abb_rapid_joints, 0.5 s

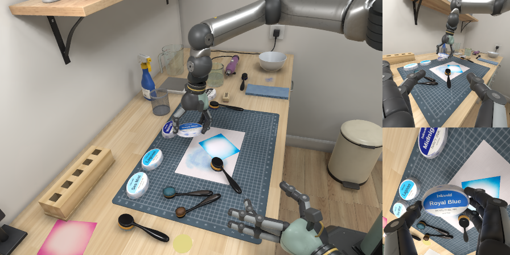R joints 72 82 -78 96 -75 -8 -73, 480 -546 842, 18 -4 -98, -98 7 -18, 91, tips 0 -57 144, 23 43 147, 0 52 146, -23 39 147. L joints 18 7 -22 90 -68 7 107, 469 -151 903, 0 -100 0, -100 0 0, 84, tips 0 51 145, 23 -103 129, 0 -50 147, -23 -102 129. Torso joints 681. Camera 758 122 1393, -31 -73 -61, -90 43 -7
T_ROB_R: MoveAbsJ [72.0,82.3,-77.9,96.0,-74.9,-7.8,-73.3], vmax, fine, tool0;
T_ROB_R: g_MoveTo 91.0;
T_ROB_R: Set_thumb [0.0,-56.5,144.5];
T_ROB_R: Set_index [23.0,43.5,146.6];
T_ROB_R: Set_middle [0.0,52.2,146.3];
T_ROB_R: Set_ring [-23.0,39.3,146.7];
T_ROB_L: MoveAbsJ [18.0,6.8,-22.4,89.8,-67.7,6.8,107.5], vmax, fine, tool0;
T_ROB_L: g_MoveTo 83.5;
T_ROB_L: Set_thumb [0.0,51.4,145.2];
T_ROB_L: Set_index [23.0,-103.0,128.7];
T_ROB_L: Set_middle [0.0,-49.8,146.7];
T_ROB_L: Set_ring [-23.0,-102.5,129.2];
Set_torso [681.0];

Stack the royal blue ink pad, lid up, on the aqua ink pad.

T_ROB_R: MoveAbsJ [85.6,61.4,-90.5,68.9,-80.3,-3.5,-113.2], vmax, fine, tool0;
T_ROB_R: g_MoveTo 76.3;
T_ROB_R: Set_thumb [0.0,-12.9,138.5];
T_ROB_R: Set_index [23.0,21.4,143.5];
T_ROB_R: Set_middle [0.0,23.1,144.1];
T_ROB_R: Set_ring [-23.0,23.2,144.5];
T_ROB_L: MoveAbsJ [18.0,6.8,-22.4,89.9,-67.7,6.8,107.6], vmax, fine, tool0;
T_ROB_L: g_MoveTo 84.3;
T_ROB_L: Set_thumb [0.0,51.5,145.1];
T_ROB_L: Set_index [23.0,-102.4,129.0];
T_ROB_L: Set_middle [0.0,-50.2,146.7];
T_ROB_L: Set_ring [-23.0,-102.4,129.3];
Set_torso [680.1];
